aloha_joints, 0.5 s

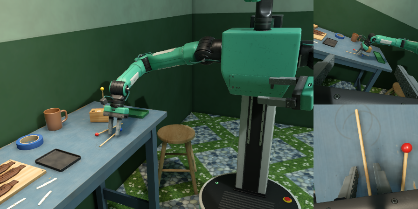R joints -34 74 25 110 -111 65 12, 467 -576 20, 35 0 -94, 3 -100 1, 28. L joints 48 22 -17 93 -64 82 -35, 598 86 334, -16 -98 -7, -97 14 21, 110. Torso joints 591. Camera 1425 141 583, -84 -42 -34, -44 90 -4
[0.837, 0.385, -0.301, 1.626, -1.125, 1.435, -0.603, 1.00, -0.591, 1.284, 0.429, 1.916, -1.938, 1.130, 0.206, 0.26, 0.591]

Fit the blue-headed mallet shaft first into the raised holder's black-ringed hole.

[0.837, 0.385, -0.301, 1.626, -1.124, 1.435, -0.603, 1.00, -0.583, 1.290, 0.407, 1.909, -1.938, 1.114, 0.208, 0.00, 0.591]
